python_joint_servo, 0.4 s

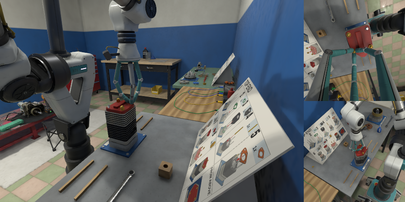R joints 151 23 -117 119 -45 70 124, 326 13 186, -1 -1 -100, -66 75 0, 4, tips 0 -9 198, 6 5 198, -8 3 198. Torso joints 259. Camera 612 -451 392, -37 86 -36, 92 39 -2
arm.servo_j([2.630, 0.394, -2.040, 2.083, -0.792, 1.215, 2.169])
arm.gripper.move(0.004)
arm.move_thumb(0.000, -0.009, 0.198)
arm.move_index(0.006, 0.005, 0.198)
arm.move_middle(-0.008, 0.003, 0.198)
torso.move(0.259)

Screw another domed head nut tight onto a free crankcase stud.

arm.servo_j([2.464, 0.435, -1.843, 2.056, -0.907, 1.364, 1.463])
arm.gripper.move(0.010)
arm.move_thumb(0.000, -0.011, 0.198)
arm.move_index(0.009, 0.006, 0.198)
arm.move_middle(-0.010, 0.005, 0.198)
